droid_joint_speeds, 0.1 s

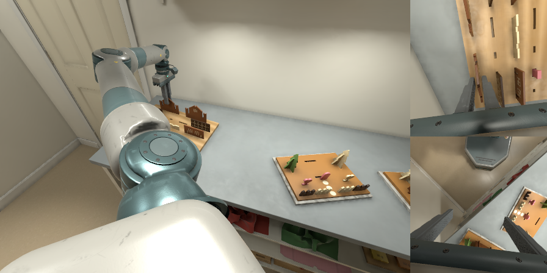R joints 104 17 -84 89 -76 100 -106, 601 -25 300, 0 0 -100, 0 100 0, 128. L joints 76 104 -91 53 -78 80 -99, 186 948 92, 0 0 -100, -74 -67 0, 18. Torso joints 754. Base. Head 69 43. Camera 84 81 604, 26 68 -68, 93 -36 0

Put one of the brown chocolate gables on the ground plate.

[0.00, 0.00, 0.00, 0.00, 0.00, 0.00, 0.00, 0.00, 0.02, -0.01, -0.01, -0.05, 0.04, 0.01, -0.05, 1.00, 0.000, 0.000, 0.000, 0.00, 0.00, 0.00]
